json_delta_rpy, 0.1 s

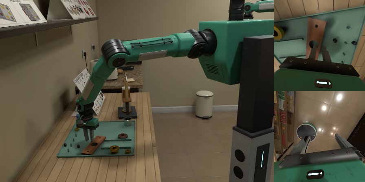R 374 -444 1349, 0 0 -100, 0 -100 0, 110. L 321 729 904, 5 -6 -100, 71 71 0, 21. Camera -974 1066 1555, 86 -42 -29, -44 -90 -3

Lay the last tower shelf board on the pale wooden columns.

{"left": {"position": {"x": 0.8, "y": -0.1, "z": -2.5}}}
